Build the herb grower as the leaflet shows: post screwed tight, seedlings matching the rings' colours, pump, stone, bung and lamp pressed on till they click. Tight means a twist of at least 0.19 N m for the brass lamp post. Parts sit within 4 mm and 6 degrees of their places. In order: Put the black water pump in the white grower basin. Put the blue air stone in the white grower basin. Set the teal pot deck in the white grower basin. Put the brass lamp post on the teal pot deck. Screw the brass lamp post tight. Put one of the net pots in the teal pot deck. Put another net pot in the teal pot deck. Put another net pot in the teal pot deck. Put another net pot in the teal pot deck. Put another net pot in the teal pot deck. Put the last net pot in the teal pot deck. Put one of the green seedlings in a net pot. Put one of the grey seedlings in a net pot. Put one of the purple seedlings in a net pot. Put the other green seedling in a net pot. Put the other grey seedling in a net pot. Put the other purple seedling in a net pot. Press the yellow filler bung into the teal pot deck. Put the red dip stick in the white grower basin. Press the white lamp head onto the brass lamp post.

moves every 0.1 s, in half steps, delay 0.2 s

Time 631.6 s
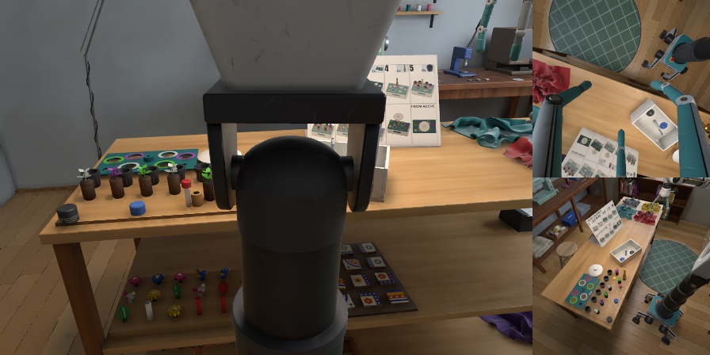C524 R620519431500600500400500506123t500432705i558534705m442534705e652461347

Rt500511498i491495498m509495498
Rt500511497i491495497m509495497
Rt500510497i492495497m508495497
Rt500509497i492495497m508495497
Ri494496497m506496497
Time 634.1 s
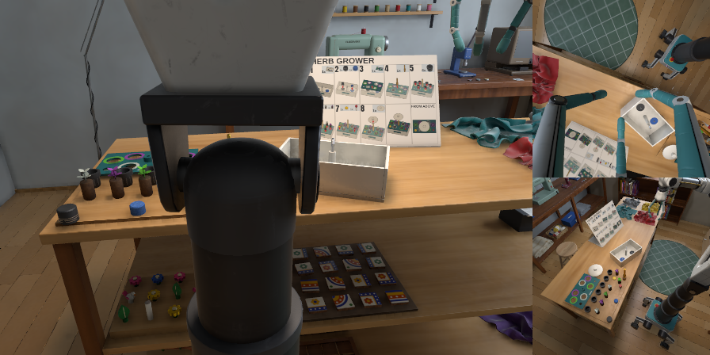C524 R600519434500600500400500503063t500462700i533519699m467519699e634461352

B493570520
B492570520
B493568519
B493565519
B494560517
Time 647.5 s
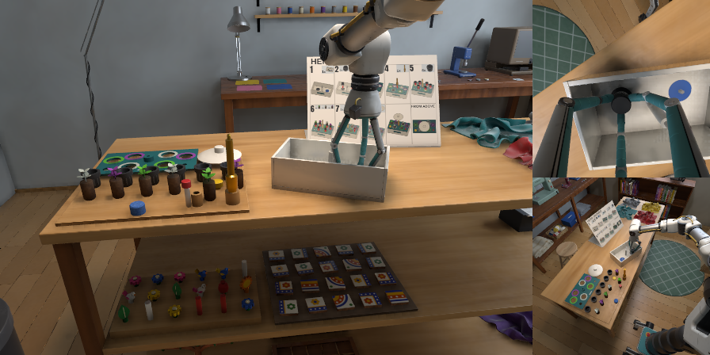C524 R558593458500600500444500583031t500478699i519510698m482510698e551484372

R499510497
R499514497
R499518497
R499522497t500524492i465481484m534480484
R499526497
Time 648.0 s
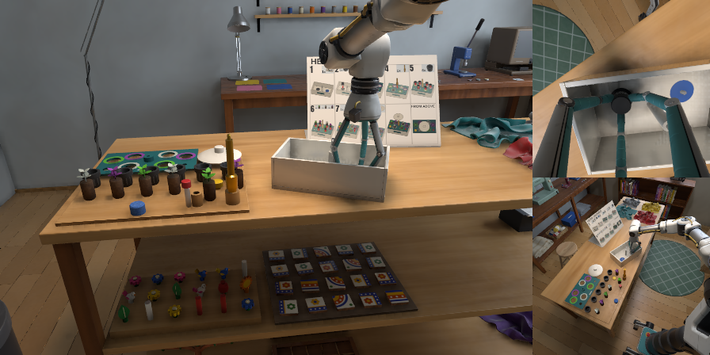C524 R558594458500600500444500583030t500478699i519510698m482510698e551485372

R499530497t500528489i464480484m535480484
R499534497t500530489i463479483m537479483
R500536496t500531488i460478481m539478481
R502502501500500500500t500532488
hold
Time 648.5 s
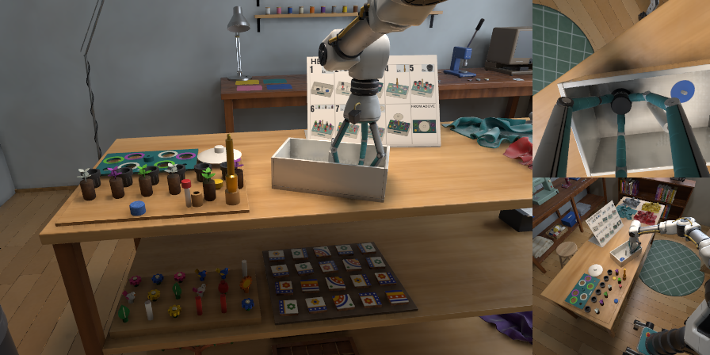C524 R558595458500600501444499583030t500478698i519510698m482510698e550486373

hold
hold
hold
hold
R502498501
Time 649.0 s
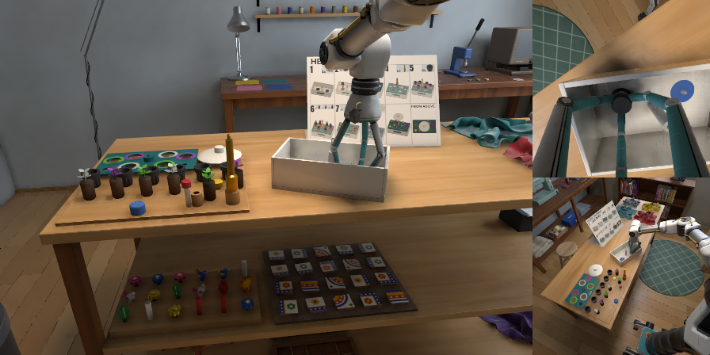C524 R558595458500600501444499583030t500479697i520510698m483511698e550486373

R502492501
R502490501
hold
Ri458478480m538476481
hold
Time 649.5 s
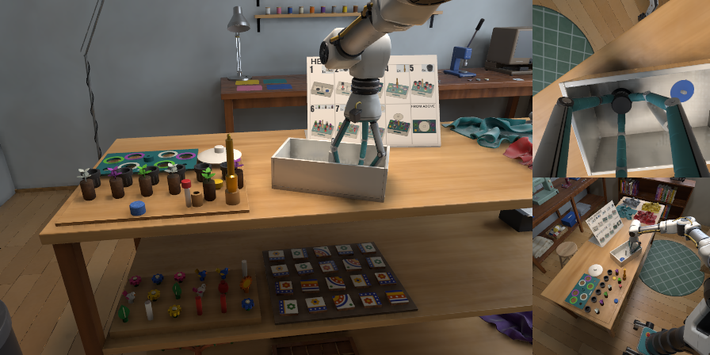C524 R558594458500600500444500583030t500479697i520510698m483511698e550486372

hold
R498496496500500500500
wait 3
Rt500519494i474486490m525485490
Rt500503499i495497499m504497499
Rt500499500i501500500m499500500
Rt500499500i501501500m499501500
Rt500499500i501501500m499501500
Rt500498500i501501500m499501500
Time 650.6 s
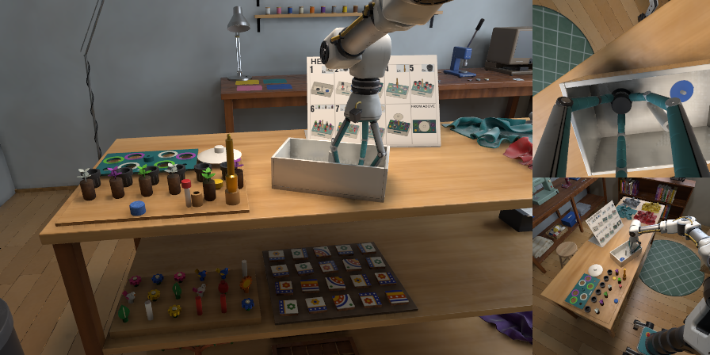C524 R558594458499600500444499583035t500477698i521512699m480512699e551485372

Rt500496500i503501500m497501500
Rt500498500i502501500m498501500
Rt500498500i503502500m496502500
Rt500498501
R498488499t500497502m497501501
R499468502501500498500i501501501
R496438500t500498501
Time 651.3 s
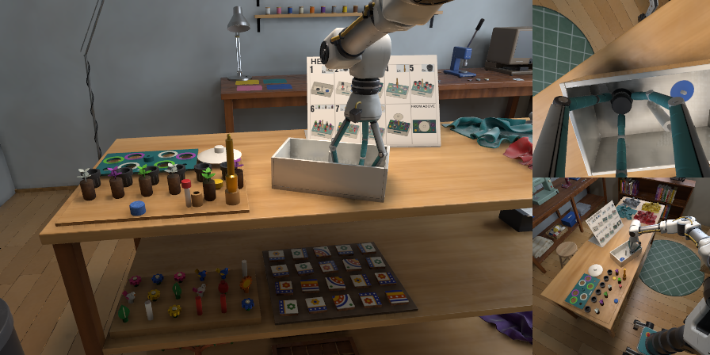C524 R558594458499600500444500583044t500472698i525514699m475515699e551485372

R488406493t500499500
R472390481500498500500
R447390465
R420408451500496500500
R395438437
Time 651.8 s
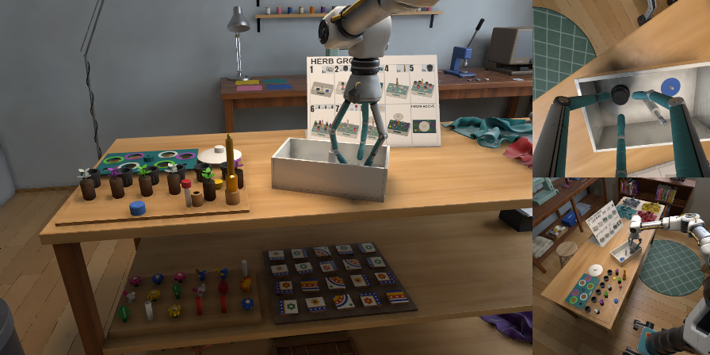C524 R556582457500600501444500583048t500469700i526515700m474515700e554480368

R383470430
R377494425499498502500
R376508426
R374514425
R374516425499498502500
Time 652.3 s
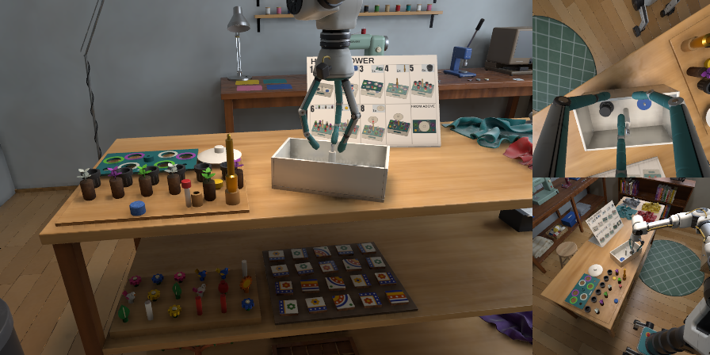C524 R536570446501600501442500582048t500469700i526515700m474515700e560473359

R375514424
R375514424499498502500e496510507
R377514425
R375516428499498502500
R374516430
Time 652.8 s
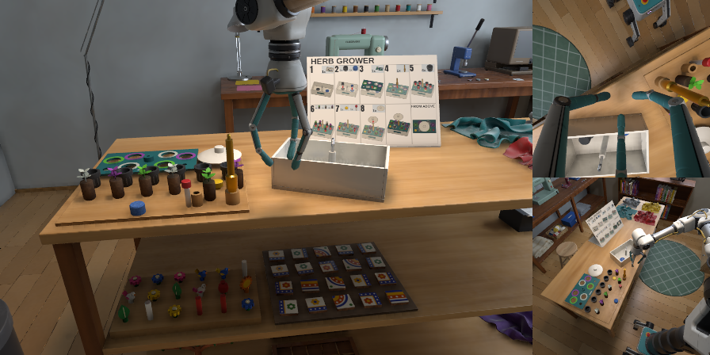C524 R510573430501600501441499581048t500469700i526515700m474515700e560474357

R371516435
R366514444500498500500
R362516460
R359516476500496500500
R359516497e423574582
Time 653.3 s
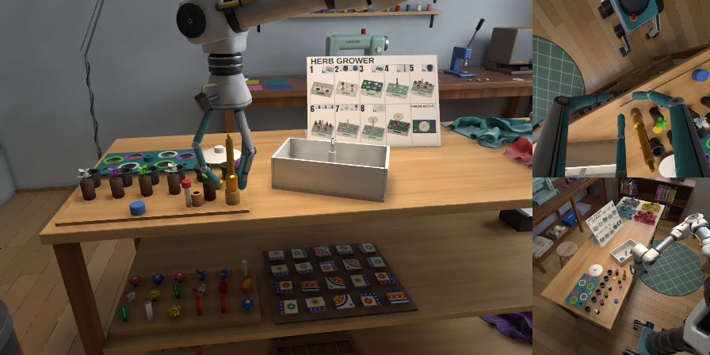C524 R483577416500600501440499580048t500469700i526515700m474515700e555483364

R359514516
R363512534500498500500
R369512551
R379514562500498500500
R397520563
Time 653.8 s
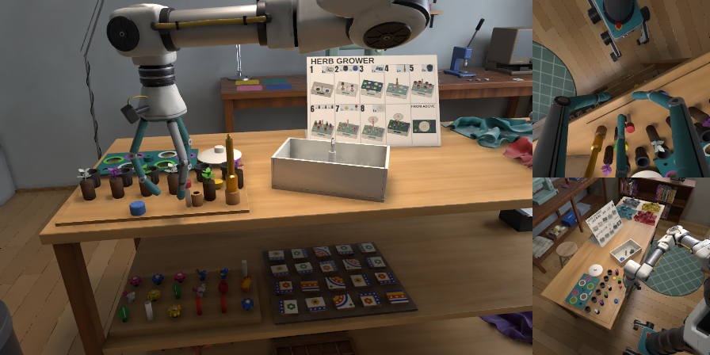C524 R454580416500600501439500579048t500469700i526515700m474515700e538500382

R421528554
R451536534
R477536517
hold
R498510499
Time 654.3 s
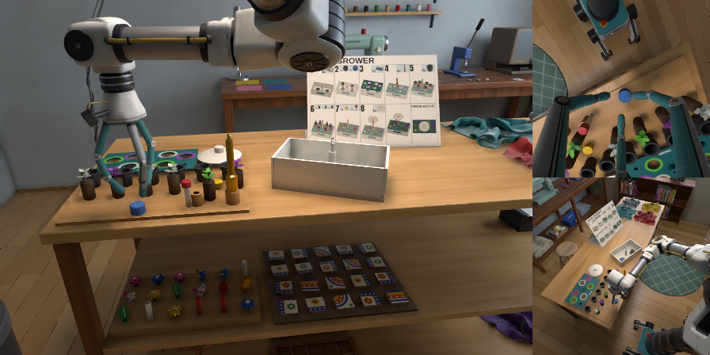C524 R433586428501600500438501579048t500469700i526515700m474515700e518508395

hold
hold
hold
R498512496
R496526495
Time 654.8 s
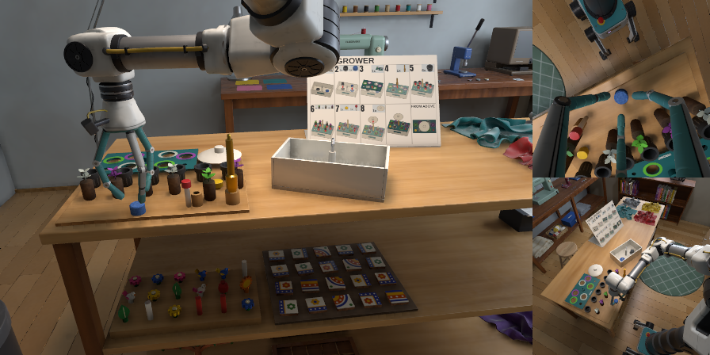C524 R433589429500600500438500578048t500469700i526515700m474515700e517510395

R496536495
R496534495
R498522496
R498512496
hold
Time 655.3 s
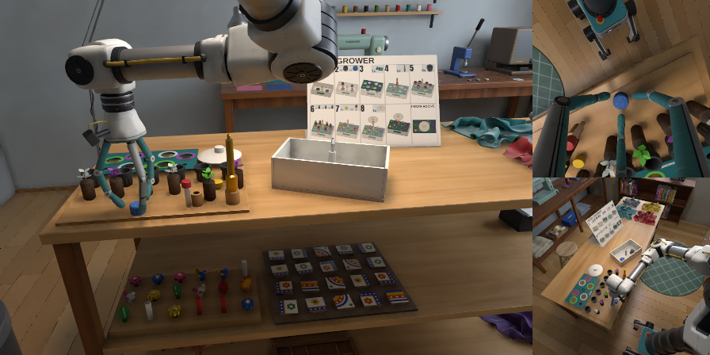C524 R432595428500600500438500579048t500469700i526515700m474515700e516512394

hold
hold
R499500497t500503500i497498500m503498500
R499502497t500508500i492495500m508496500
Rt500503500i498499500m501499500
Rt500509497i488493496m512493496
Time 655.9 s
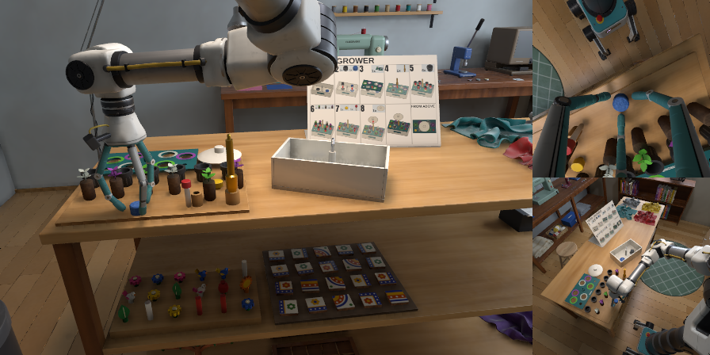C524 R432596428500600500438500578044t500471700i525514700m475514700e516513393

R498498499t500502500i498499500m502499500
Rt500503501i497498501m503498501
Rt500506499i491495498m508495498
Rt500519493i475486489m525486489
Rt500530487i462478480m538478480
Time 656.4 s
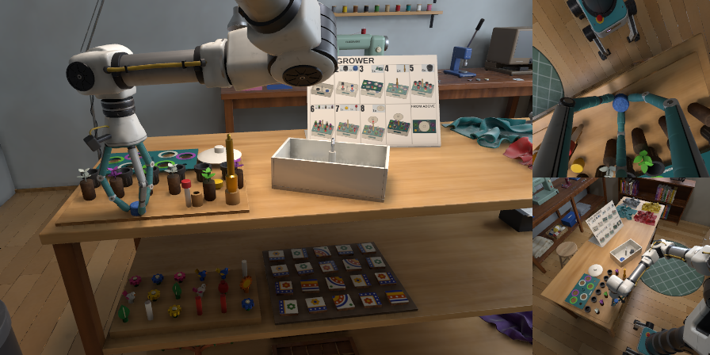C524 R432596428500600500438500579030t500478700i518510700m482511700e516513393

Rt500530488i462478480m538478480
Rt500528489i462478480
R498494499m537476480
R498480499
R498458499500498500500e511478509
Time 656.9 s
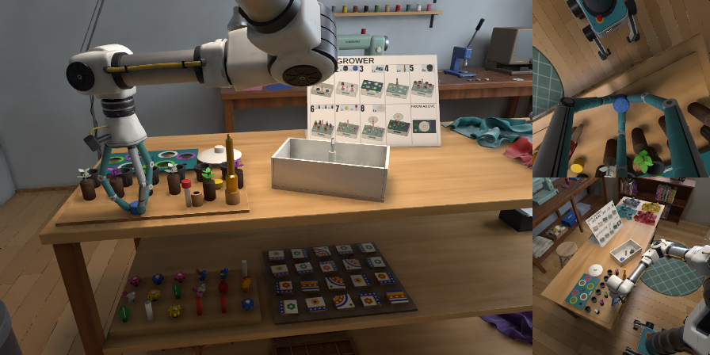C524 R432596428500600500438500579025t500481697i516510698m484510698e516513393

R499426497e516464516
R501400498500496500500
R508384507500494500500
R517386519498492499500
R537412544498492499500
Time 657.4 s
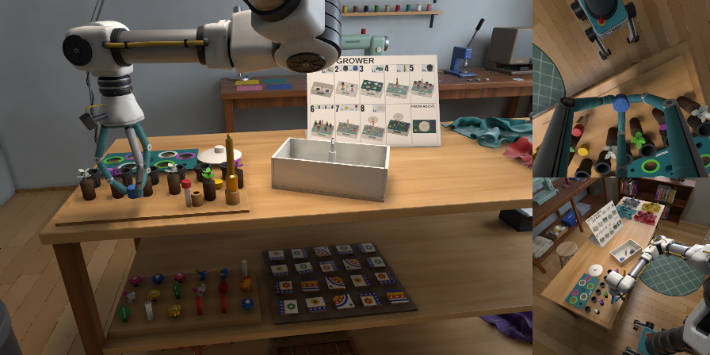C524 R432584429500600501437499578025t500481697i516510698m484510698e517508395

R557442565498494499500
R578472582500494500500
R592490585500494500500
R603498578500494500500
R611502568500494500500
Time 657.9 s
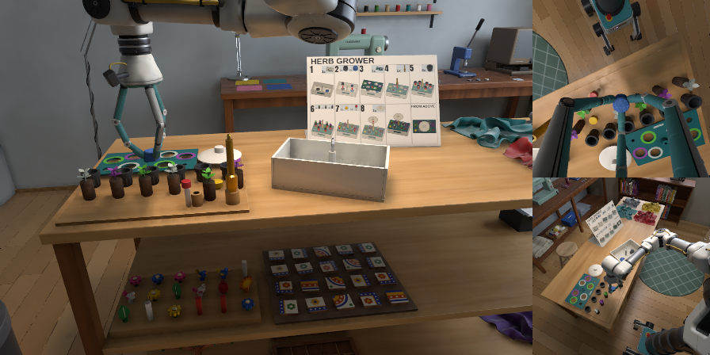C524 R443570440500600500433500574025t500481697i516510698m484510698e523498398

R619500554500494500500
R625500544501494498500e556466463
R628500534501494498500e555466460
R629502533503494499500e552470458
R628502530501494498500e546472460
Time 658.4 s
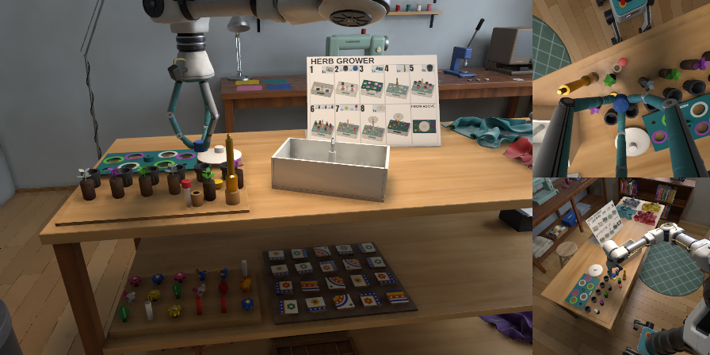C524 R468570454500600499430500571025t500481697i516510698m484510698e533492392

R628502530500492500500
R628500530
R628500530501494498500
R629504528501494498500
R627512527501494498500
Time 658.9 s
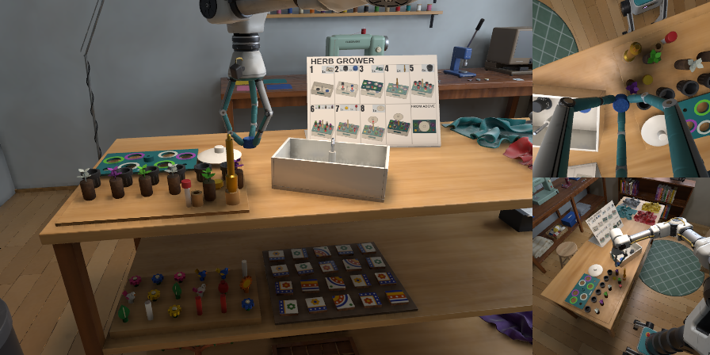C524 R496571461499600499426500568025t500481697i516510698m484510698e543486384

R618532527500494500500
R606556524501494498500
R580578518
R552590509
R526578503e481526512
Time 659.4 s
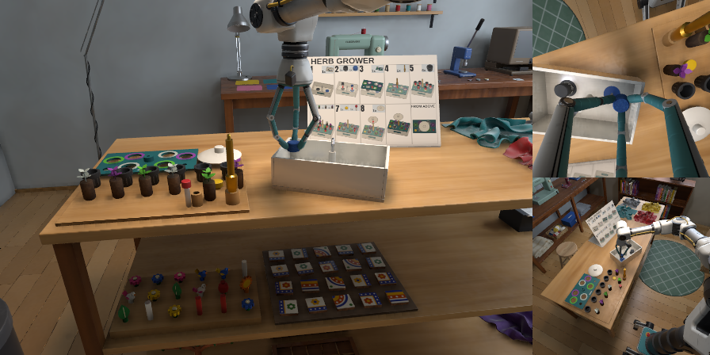C524 R521578467500600499423500564025t500481697i516510698m484510698e546485380

R510558499
R503530499t500527490i461478479m538476479
hold
hold
hold
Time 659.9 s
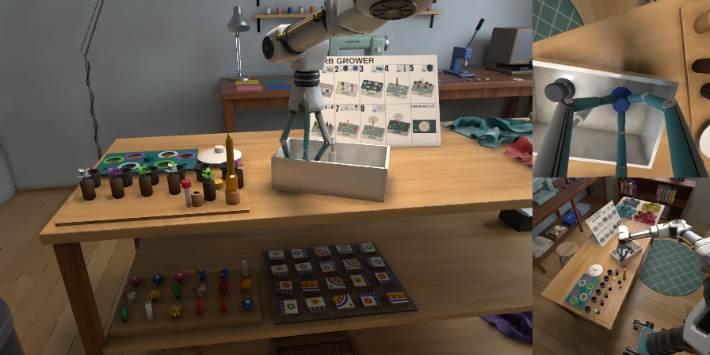C524 R527592468500600500423500564025t500481697i516510698m484510698e543490382

hold
R498498496
R498502496
R498508496
R497510498
R497510498499500502500
R498510496
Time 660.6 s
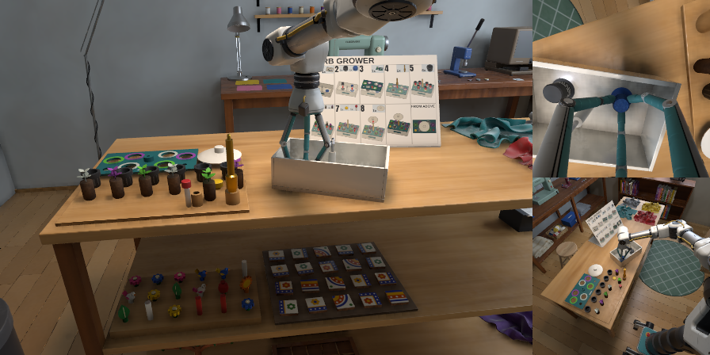C524 R527593468500600500423500564025t500481697i516510698m484510698e543490382

R499510497
R499510497
R499510497
R498510496
R498512496
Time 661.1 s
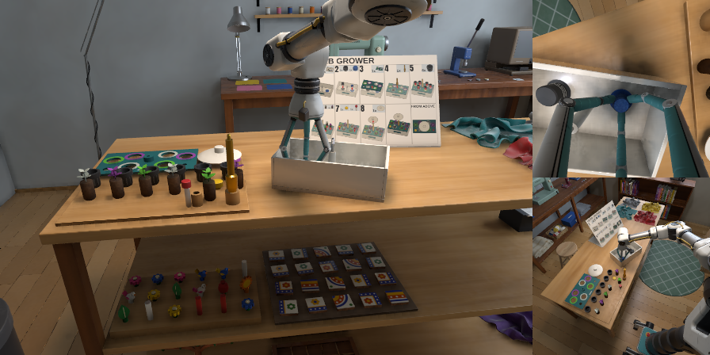C524 R527596468499600499423500564025t500481697i515510698m484510698e542492382

R499516497
R499520497
R499522497
R499526497
R500530496t500529488i462479480m537478481
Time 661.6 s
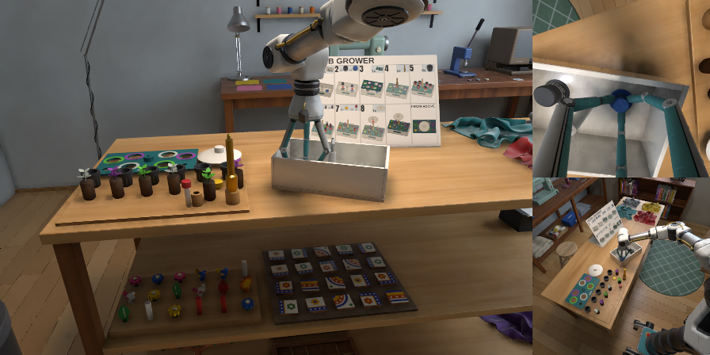C524 R527597468500600500423500564025t500481697i516509698m484510698e541492383

R500534496
R500530496
R499534495
R499536495
R501502503500500500500t500529490i464479483m533478483
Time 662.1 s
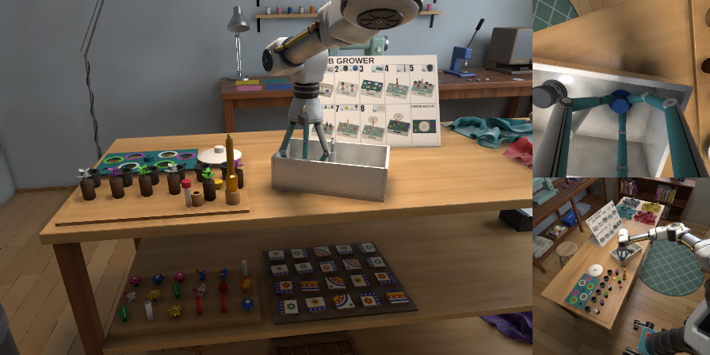C524 R526598469500600500423499564023t500480696i515509697m487510696e540493383

hold
hold
hold
Ri462479481
R500504500
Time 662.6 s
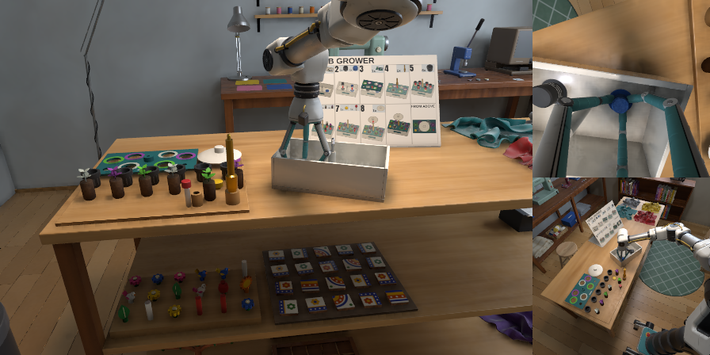C524 R526598469499600500423499564023t500480697i516508697m488510696e540493383

hold
R500498500
R500492500
R500490500
hold
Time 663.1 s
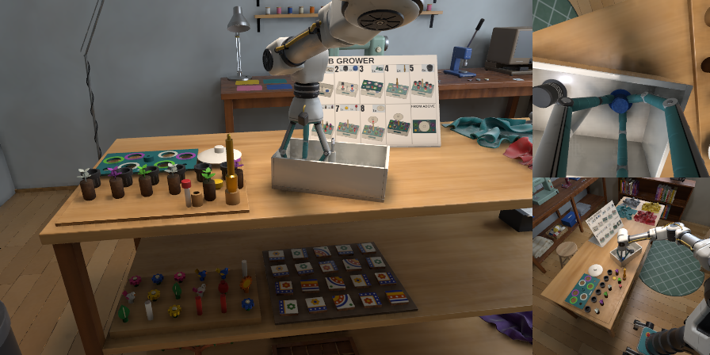C524 R526598469499600500423499564023t500480697i515508697m488510696e540493383

hold
R498496496
R498496496500500500500
hold
hold
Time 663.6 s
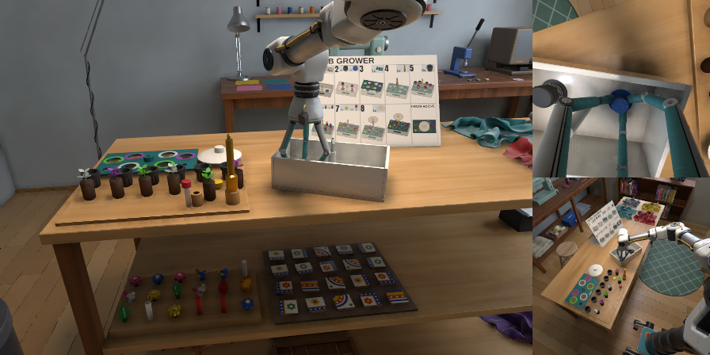C524 R526598469499600500423499564023t500480697i515509697m488510697e541493383

Rt500528490i465480483m532478484
Rt500514496i482490494m516489494
Rt500499500i500500501m501500500
Ri501500500m499500500
Rt500499500i501501500m499501500
Rt500499499i501501499m499501499
Rt500498500i501501500
Rm499500500
Ri501500500
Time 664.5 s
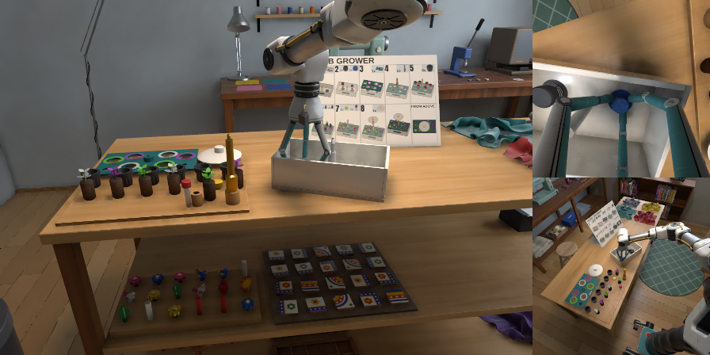C524 R526598469499600500423499564030t500477697i518511697m485513697e541493383

R498484499501502498500t500501500i501500500m499500500
R500464500501504498500t500499501i504502501m495502501
R501432503501510498500t500497502i505503502m493502502
R497402501500520500500i504502501
R478388506500530500500t500498501m497500501
R450392510500534500500i501501500m498500500
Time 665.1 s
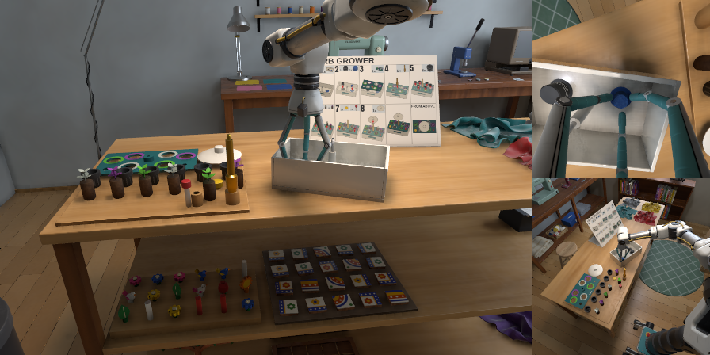C524 R527591469500600500425500567039t500474699i522513699m479514699e542491382

R419410520500536500500t500499500i501501500
R394434527500536500500
R377454529500536500500e456504553
R369472531500536500500
R366486532500536500500
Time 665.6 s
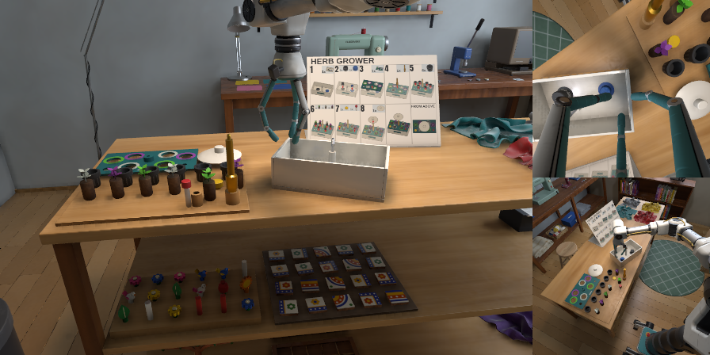C524 R513572473500600500444499583043t500472699i524514699m476514699e542486384

R368500533500536500500
R368512533500536500500
R369520531500536500500
R369526531500536500500
R369528531500536500500e403526552
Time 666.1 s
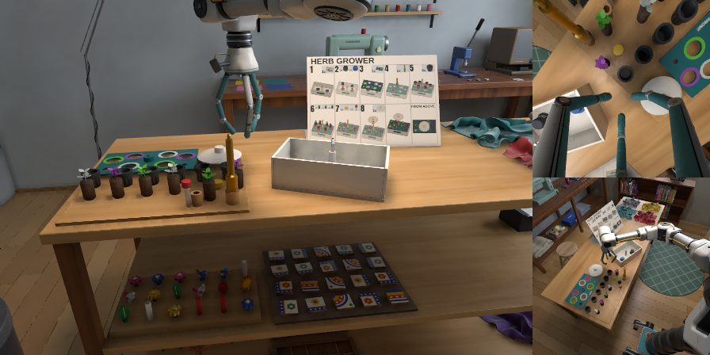C524 R486572480500600500468500595043t500472699i524514699m476514699e529490397

R369528531500534500500e397522551
R371528532501534498500e392518547
R371526532503534499500
R371528532503534499500
R369528531502534501500
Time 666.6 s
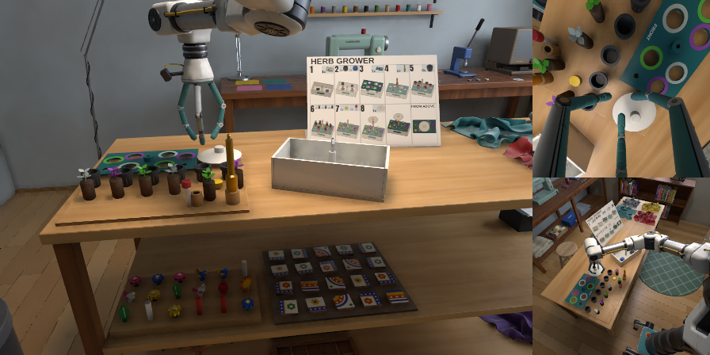C524 R458578487500600499494501600043t500472699i524514699m476514699e507496408

R369528531500534500500
R374526531501534498500
R380524528501532498500
R401518524503526499500
R427514515503520499500
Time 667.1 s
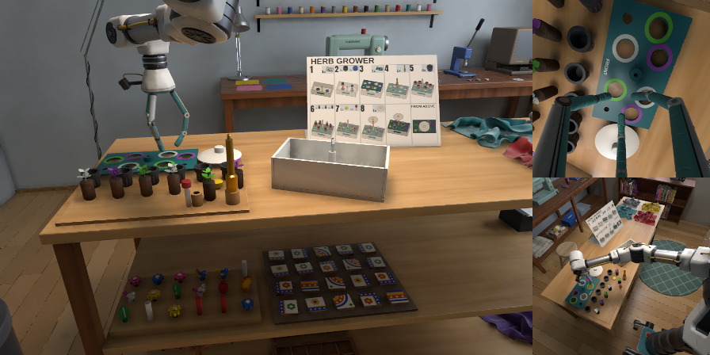C524 R431585495501600499519501598043t500472699i524514699m476514699e478499415

R458506508503512499500
hold
R496498500502502501500
R500498496
hold
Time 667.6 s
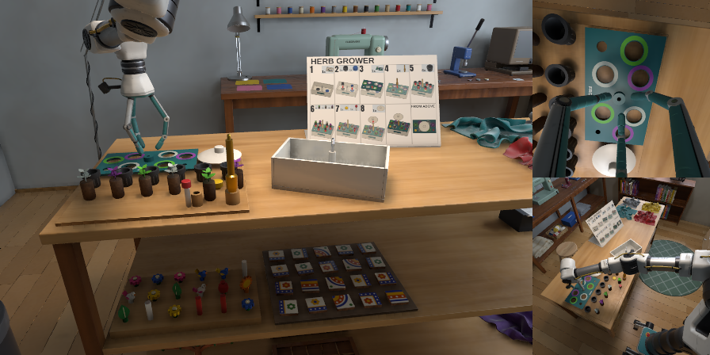C524 R419587498501600499530500595043t500472699i524514699m476514699e455496415

hold
R499498495
R499510490
R501522487
R502532485
